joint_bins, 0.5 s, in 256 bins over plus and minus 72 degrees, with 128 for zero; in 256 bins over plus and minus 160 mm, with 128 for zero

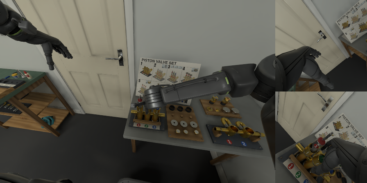R joints 110 18 -115 118 58 -67 100, 463 20 141, 1 0 -100, 98 19 1, 40, tips 13 3 104, 12 76 105, 5 36 61, -8 34 55, -18 33 50. L joints 168 75 -136 110 97 -81 30, 444 369 386, 0 0 -100, -100 0 0, 81, tips 13 10 103, 18 -89 104, 3 -90 105, -11 -90 102, -24 -88 86. Torso joints 697. Base. Camera 133 14 560, 72 11 -68, 15 -99 0

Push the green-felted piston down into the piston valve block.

140 134 138 129 146 129 110 128 128 128 128 128 128 128 128 128 127 128 128 129 128 128 128 129 129 128 129 128 127 128 255 128 128 128 128 128 128 128 128 128 128 128 128 128 128 128 128 128 128 128
